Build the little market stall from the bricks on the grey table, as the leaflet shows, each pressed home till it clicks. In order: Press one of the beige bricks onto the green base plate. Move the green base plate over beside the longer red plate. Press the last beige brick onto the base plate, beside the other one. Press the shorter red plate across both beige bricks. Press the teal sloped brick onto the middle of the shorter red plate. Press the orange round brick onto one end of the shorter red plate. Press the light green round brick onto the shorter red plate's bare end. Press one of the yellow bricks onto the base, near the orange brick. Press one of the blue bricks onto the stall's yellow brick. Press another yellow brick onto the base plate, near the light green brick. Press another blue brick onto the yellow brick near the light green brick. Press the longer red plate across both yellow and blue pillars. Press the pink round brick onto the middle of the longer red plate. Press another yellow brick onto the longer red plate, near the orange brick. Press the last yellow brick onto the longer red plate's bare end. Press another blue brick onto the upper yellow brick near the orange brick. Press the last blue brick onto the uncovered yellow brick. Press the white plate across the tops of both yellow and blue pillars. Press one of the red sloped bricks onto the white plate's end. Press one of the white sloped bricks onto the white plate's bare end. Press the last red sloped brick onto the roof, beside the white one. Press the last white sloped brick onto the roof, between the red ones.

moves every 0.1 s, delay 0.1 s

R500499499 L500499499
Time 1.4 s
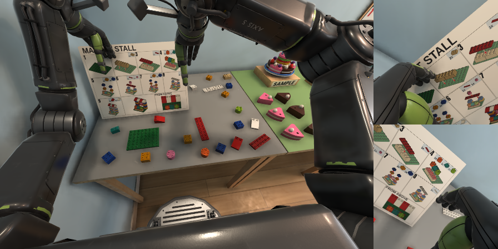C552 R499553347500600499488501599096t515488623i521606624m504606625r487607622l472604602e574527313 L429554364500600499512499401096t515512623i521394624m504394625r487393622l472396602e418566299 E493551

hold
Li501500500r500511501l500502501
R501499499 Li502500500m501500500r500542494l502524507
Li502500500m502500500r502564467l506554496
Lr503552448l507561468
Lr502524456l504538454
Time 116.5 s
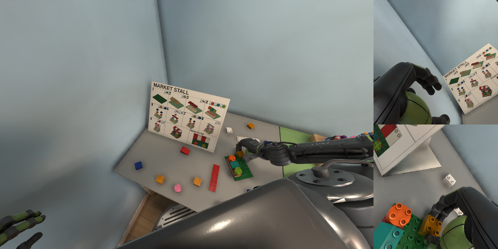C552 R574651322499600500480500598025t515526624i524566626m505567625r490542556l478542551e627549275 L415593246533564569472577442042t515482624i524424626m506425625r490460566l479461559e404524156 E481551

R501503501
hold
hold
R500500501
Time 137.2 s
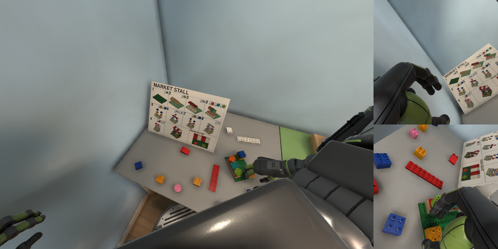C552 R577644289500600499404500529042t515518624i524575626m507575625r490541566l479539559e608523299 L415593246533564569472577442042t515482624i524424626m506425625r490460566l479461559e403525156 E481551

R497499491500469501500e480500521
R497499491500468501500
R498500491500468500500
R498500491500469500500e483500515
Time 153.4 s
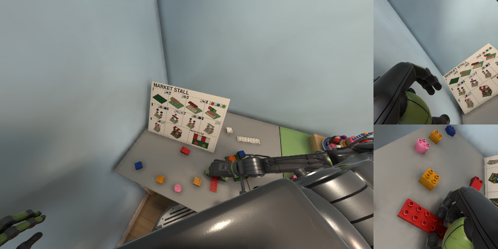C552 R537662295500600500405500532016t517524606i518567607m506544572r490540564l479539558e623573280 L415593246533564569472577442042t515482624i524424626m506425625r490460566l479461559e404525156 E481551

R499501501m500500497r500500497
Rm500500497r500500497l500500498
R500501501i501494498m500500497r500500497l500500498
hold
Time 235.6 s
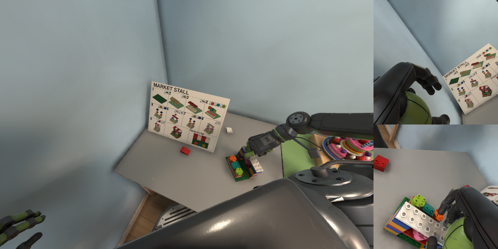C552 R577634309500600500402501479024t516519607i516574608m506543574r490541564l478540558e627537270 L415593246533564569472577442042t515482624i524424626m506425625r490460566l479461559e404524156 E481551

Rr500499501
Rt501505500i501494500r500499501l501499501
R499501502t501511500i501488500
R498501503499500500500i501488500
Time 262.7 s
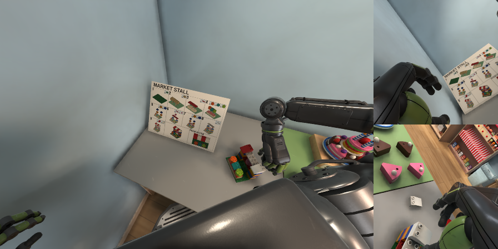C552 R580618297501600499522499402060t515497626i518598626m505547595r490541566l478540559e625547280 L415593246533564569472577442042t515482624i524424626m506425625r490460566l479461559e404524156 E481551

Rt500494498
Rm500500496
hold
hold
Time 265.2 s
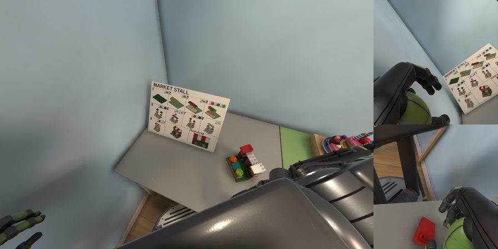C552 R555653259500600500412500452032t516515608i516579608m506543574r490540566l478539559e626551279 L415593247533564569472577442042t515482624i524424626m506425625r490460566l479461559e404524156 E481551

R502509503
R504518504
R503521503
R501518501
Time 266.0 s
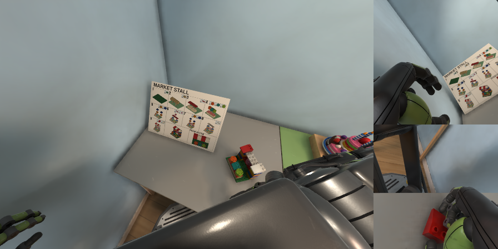C552 R556661260500600500412500452031t516515607i516579608m506543574r490540566l478539559e626558279 L415593247533564569472577442042t515482624i524424626m506425625r490460566l479461559e404524156 E481551

Rt501504499i501495499
Rt501505499
hold
Rt500501500i500499500
Rt500503500i500496499m500500498r500500499l500500499
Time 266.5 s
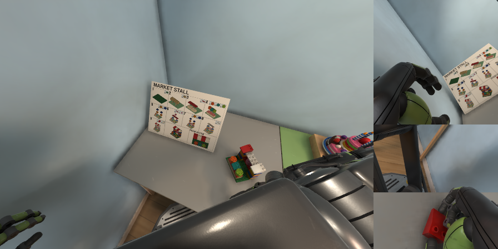C552 R556662260500600500412500452028t516517607i516576608m506543574r490540566l478539559e626558279 L415593247533564569472577442042t515482624i524424626m506425625r490460566l479461559e404524156 E481551

Rt500505499i501494498m500500497r500500497l501500497
R500500501
Rt500506499i501494499m500500497r500500497
Rm500500497r500500497l501500498
Rm500500497l500500498
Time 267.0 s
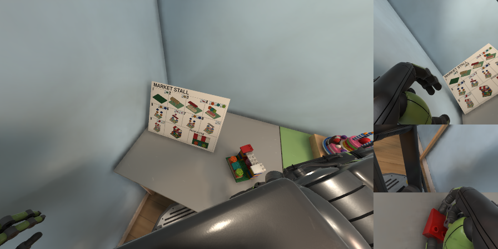C552 R556662260500600500412500452026t516518607i516576607m506543570r490540562l479539556e626558279 L415593247533564569472577442042t515482624i524424626m506425625r490460566l479461559e404524156 E481551

R500501501m500500497r500500497l500500498
Rm501500497r500500497l500500498
R500500501
Rm500500497r500501498l500501498
hold
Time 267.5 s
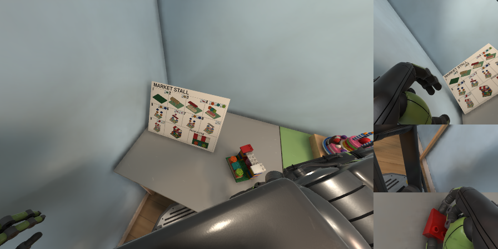C552 R556662260500600500412500452026t516518607i516576607m506543565r491540558l479540553e626558279 L415593247533564569472577442042t515482624i524424626m506425625r490460566l479461559e404524156 E481551

hold
Rt501506499m500501498r499501499l500501499
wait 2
R500489501r500501499l500501499
R500477501
R503467506500501499500
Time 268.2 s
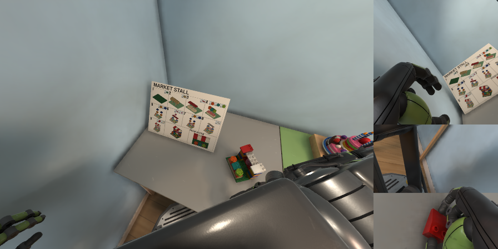C552 R556660260500600500412500452027t516518607i516576608m506544563r490542557l478541551e626557279 L415593247533564569472577442042t515482624i524424626m506425625r490460566l479461559e404524156 E481551

R506462513500502499500
R509465521500503500500e497454493
R512471527500505500500e497460486
R514473532499507500500e499465479
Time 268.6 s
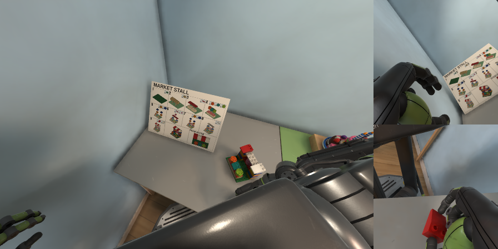C552 R559644267501600501410501456027t516518607i516576608m506544563r490542556l478542551e625535276 L415593247533564569472577442042t515482624i524424626m506425625r490460566l479461559e404525156 E481551

R516472535499507500500
R517473539500507500500
R518474540500508500500
R519477542500508500500
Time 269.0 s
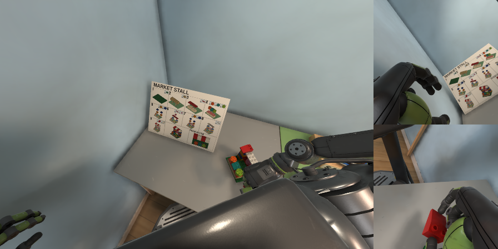C552 R565633280501600500407501464027t516518607i516576608m506544563r490542556l478542551e624526268 L415593247533564569472577442042t515482624i524424626m506425625r490460566l479461559e404524156 E481551

R519479543500508500500
R518487541500508500500
R516499536500507500500
R511509525500505500500
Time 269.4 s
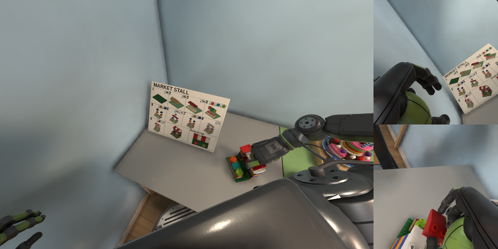C552 R574624300500600500403500478027t516518607i516576608m506544563r490542556l478542551e625526264 L415593247533564569472577442042t515482624i524424626m506425625r490460566l479461559e404524156 E481551

R505515512
R501514503
hold
hold
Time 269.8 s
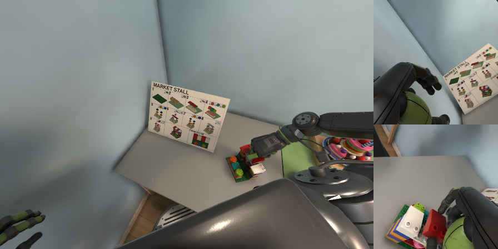C552 R576630304500600500402500481027t516518607i516576608m506544563r490542556l478542551e626530267 L415593246533564569472577442042t515482624i524424626m506425625r490460566l479461559e404524156 E481551

hold
R499500501499500500500
R500501503497499504500
R501503504495498507500
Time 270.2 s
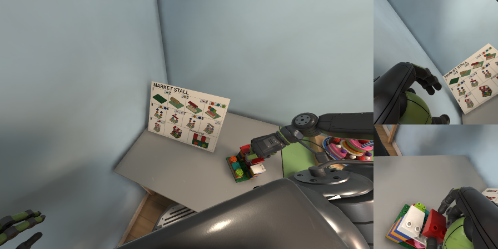C552 R576630304499600499402499481027t516518607i516576608m506544563r490542556l478542551e626531267 L415593246533564569472577442042t515482624i524424626m506425625r490460566l479461559e404524156 E481551

R501506503496498505500
R500509501498499502500
R499509499
R499508499
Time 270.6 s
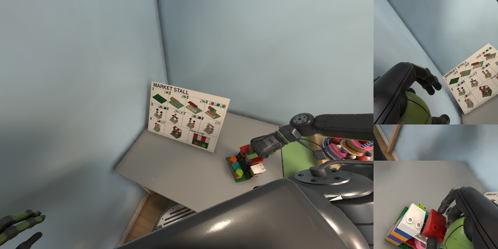C552 R577632305493600494403492479027t516518607i516576608m506544563r490542556l478542551e627535269 L415593246533564569472577442042t515482624i524424626m506425625r490460566l479461559e403524156 E481551

R499505500
R499503501
hold
R500500501
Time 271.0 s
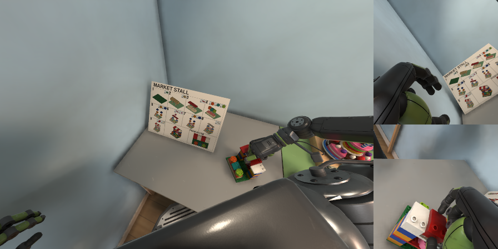C552 R576635304493600494403492479027t516518607i516576608m506544563r490542556l478542551e627537270 L415593246533564569472577442042t515482624i524424626m506425625r490460566l479461559e404524156 E481551

hold
hold
R500499500500501500500
R500500500
R499502501
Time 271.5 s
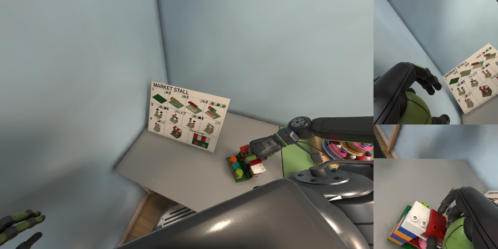C552 R577635304493600495402492480027t516518607i516576608m506544563r490542556l478542551e627537270 L415593246533564569472577442042t515482624i524424626m506425625r490460566l479461559e404524156 E481551

R499504501
hold
hold
hold
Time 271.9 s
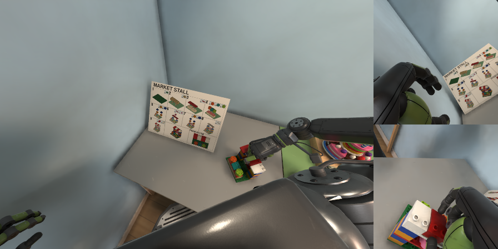C552 R577636304493600494402492480027t516518607i516576608m506544563r490542556l478542551e627537271 L415593246533564569472577442042t515482624i524424626m506425625r490460566l479461559e404524156 E481551

Rt500503500i500497499
Rt500501500i500499500
Rt499498500i500502500
Rt500496501i500503501
hold
Rt500498501m500500501
R499492500502500498500m500499505r500498503l500499501
R498477500505500494500m500498507r500498506l501498505
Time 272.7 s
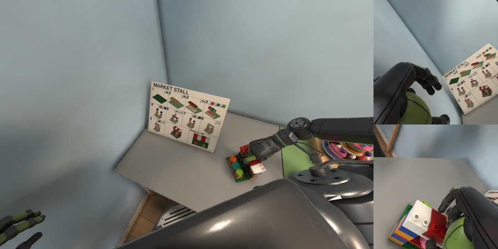C552 R577635304494600495402493480032t516515608i516579609m506544564r490542557l478542551e627536270 L415593246533564569472577442042t515482624i524424626m506425625r490460566l479461559e404524156 E481551

R508475502505500493500m500499507r500499505l500498504e496472486
R526488505m500500506r500500503l501498506e497484491
R529501507m500501504r500500502
R516507505m500501503r500500502l501500504
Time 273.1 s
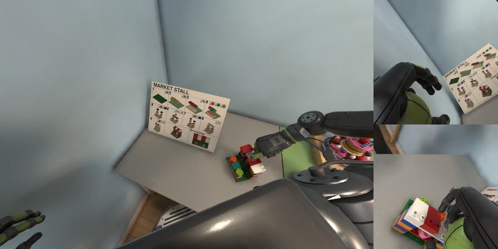C552 R584629306501600500402501480031t516515608i516579609m506543572r490540562l478539557e626529266 L415593247533564569472577442042t515482624i524424626m506425625r490460566l479461559e404524156 E481551

R503510502r500500502l500500502
R498511500m500500501r500500502
R497510500r500500502
R499510500i499502502r500500502
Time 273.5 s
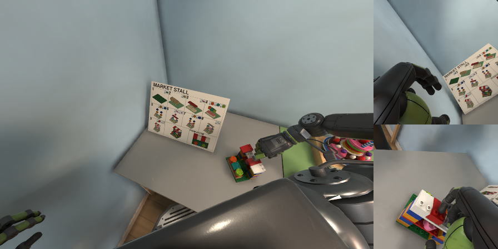C552 R586632306500600500402499479030t516515608i517577607m506544574r490540564l478539559e626531267 L415592247533564569472577442042t515482624i524424626m506425625r490460566l479461559e404524156 E481551

R500509500i499504503
R501508500
R501503500i498506505
R502494501i498507505
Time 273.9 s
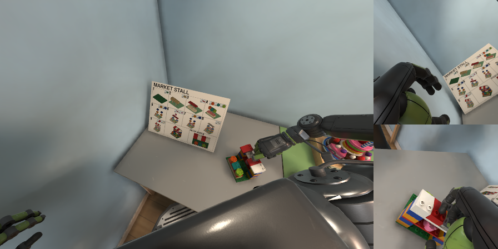C552 R586633306499600500402499479030t516515608i516576606m506544574r490540566l478539559e627532267 L415593247533564569472577442042t515482624i524424626m506425625r490460566l479461559e404524156 E481551

R502491501i498507505
R500494501
Ri501498499
hold
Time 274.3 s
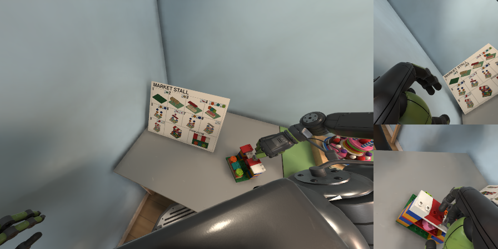C552 R586631306500600500402500479033t516515608i515582611m506544574r490540566l478539559e626530266 L415592247533564569472577442042t515482624i524424626m506425625r490460566l479461559e404524156 E481551

R500499501i501497498
R500496501
R500491501
R499484499
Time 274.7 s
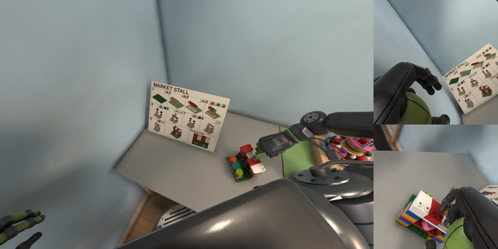C552 R586629306500600500402500479032t516515608i516580609m506544574r490540566l478539559e626529265 L415592246533564569472577442042t515482624i524424626m506425625r490460566l479461559e404524156 E481551

R500477497
R501482488500496500500
R503498475500489500500
R504514465500484500500
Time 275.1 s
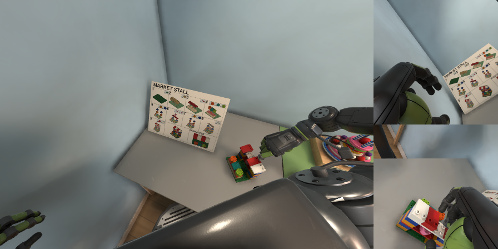C552 R587623300500600500404500472032t516515608i516579609m506544574r490540566l478539559e625524260 L415593246533564569472577442042t515482624i524424626m506425625r490460566l479461559e404524156 E481551

R505524459500482500500e499498502
R506529457500481500500
R506531457500481500500
R505532460500483500500
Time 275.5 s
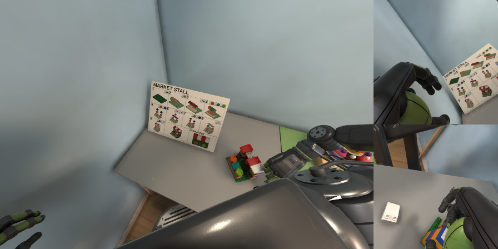C552 R590635282500600501416500446032t516515608i516579609m506544574r490540566l478539559e625525262 L415592247533564569472577442042t515482624i524424626m506425625r490460566l479461559e404524156 E481551

R504532463500484500500
R504527472500488500500
R502521483500492499500
R501514492500496499500
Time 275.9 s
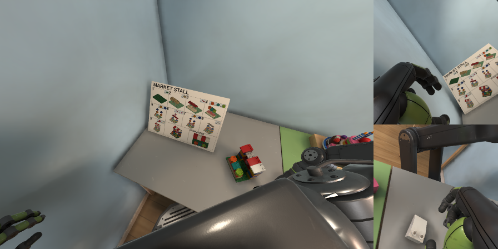C552 R591648269500600501427501431032t516515608i516579609m506544574r490540566l479539559e626531267 L415592247533564569472577442042t515482624i524424626m506425625r490460566l479461559e404524156 E481551

hold
hold
R499499501
hold
R500503501
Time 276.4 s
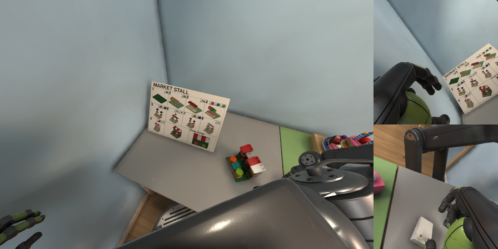C552 R591649268500600501428501431032t516515608i516579609m506544574r490540566l478539559e626533268 L415592247533564569472577442042t515482624i524424626m506425625r490460566l479461559e404524156 E481551

R500510501
R501516502499499500500
R501521502
R500520501
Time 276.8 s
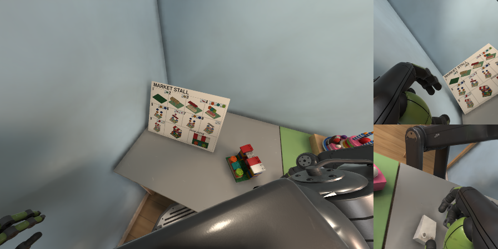C552 R592655268500600500428500430032t516515608i516579609m506544574r490540566l478539559e627539271 L415592247533564569472577442042t515482624i524424626m506425625r490460566l479461559e404524156 E481551

R500516501
R500510501500500500500
hold
hold
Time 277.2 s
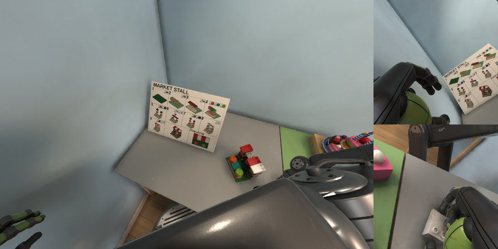C552 R592661268500600500429500430032t516515608i516580609m506544574r490540566l479539559e627543273 L415592247533564569472577442042t515482624i524424626m506425625r490460566l479461559e404524156 E481551

Rt500504499i500495499
Rt500505499
hold
Rt500501499i500500499
R499500500t500503500i500497499m500500498r500500498l500500499
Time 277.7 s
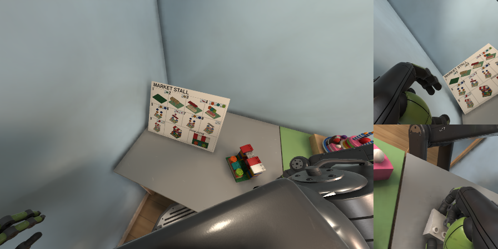C552 R592661268500600500429500430028t516517607i516577607m506544574r490540566l478539559e627543273 L415592247533564569472577442042t515482624i524424626m506425625r490460566l479461559e404524156 E481551

Rt501505499i501495498m500500497r500500497l501500497
R500500501m500500497
R500500501t501506499i501494499m500500497r500500497l501501497
Rm500500497r500500497l501501497
Rm500500497
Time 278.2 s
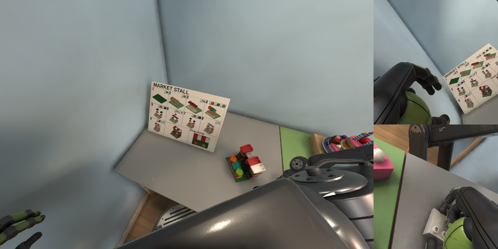C552 R592661268500600500429500430027t516518607i516576607m506544570r490540562l479540555e627544273 L415592247533564569472577442042t515482624i524424626m506425625r490460566l479461559e404524156 E481551

R499501501m500500497r500500497l500500498
hold
R500500501m500500497r500501497l500500498
hold
Rm500500497l500501498
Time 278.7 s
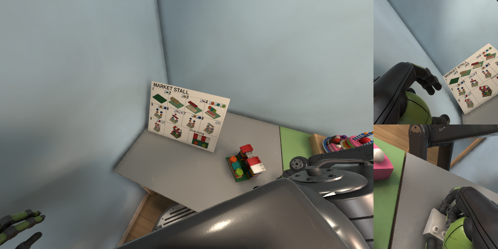C552 R592661268500600500429500430027t517518607i516576607m506544566r491541558l479540553e627544273 L415592247533564569472577442042t515482624i524424626m506425625r490460566l479461559e404524156 E481551

Rm500501498r499501499
hold
hold
R500488501m500501499r500501499l500501499
R499474501
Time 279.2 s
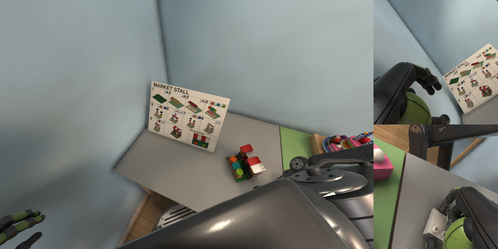C552 R592659268500600500429500430027t517518607i516576608m506545563r490542557l478541551e627542272 L415592247533564569472577442042t515482624i524424626m506425625r490460566l479461559e404524156 E481551

R498462505
R495455511500502500500
R491455522500508500500
R488459532499513500500
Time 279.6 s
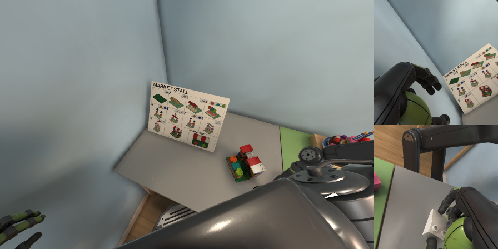C552 R590641273500600501425500434027t517518607i516576608m506545563r490542556l478542550e626528265 L415592247533564569472577442042t515482624i524424626m506425625r490460566l479461559e404524156 E481551

R486464539499516500500
R484467542499516500500
R484470544500517501500
R483472545500517501500
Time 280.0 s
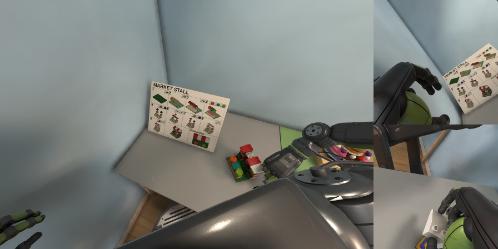C552 R583627291500600500411500454027t517518607i516576608m506545563r490542556l478542550e625525261 L415592247533564569472577442042t515482624i524424626m506425625r490460566l479461559e404524156 E481551

R483477544500518500500
R483485543500517500500e501507512
R487502536500513500500
R490517526500509500500
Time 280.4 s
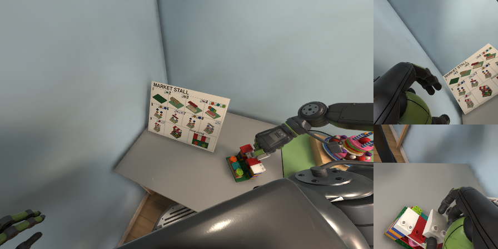C552 R577621309500600499403500476027t517518607i516576608m506545563r490542556l478542550e626529266 L415593247533564569472577442042t515482624i524424626m506425625r490460566l479461559e404524156 E481551

R494523515
R498521505
R500513500
hold
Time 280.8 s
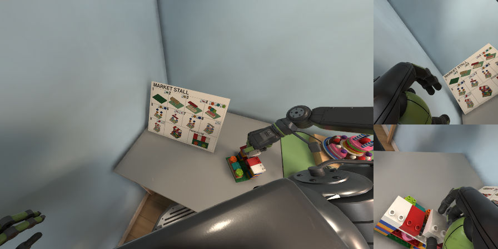C552 R575630312500600500402500480027t517518607i516576608m506545563r490542556l478542550e626535271 L415593246533564569472577442042t515482624i524424626m506425625r490460566l479461559e404524156 E481551

R499500500500501500500
R499499501
R499499501501500501500
R499501502505499505500
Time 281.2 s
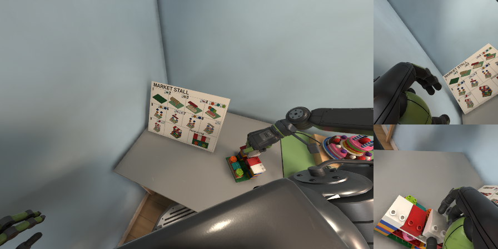C552 R575630312499600500402499480027t517518607i516576608m506545563r490542556l478542550e627535270 L415593246533564569472577442042t515482624i524424626m506425625r490460566l479461559e404524156 E481551

R498502502508499509500
R499504502506500506500
R499505501
R499503499
